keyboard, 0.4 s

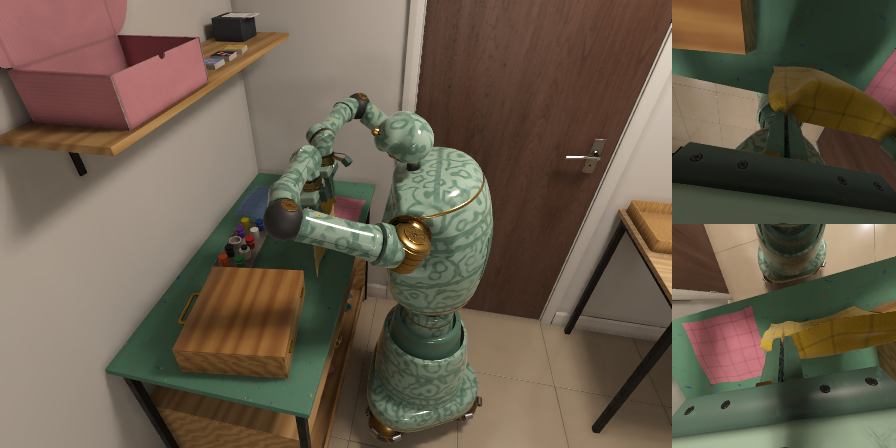R -31 724 1139, 14 99 -3, -25 1 -97, 3. L -68 725 989, 15 99 -3, 23 -1 97, 3. Base. Camera 1750, -1 60 80, 100 2 0

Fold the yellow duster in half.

R> z2 L> x3
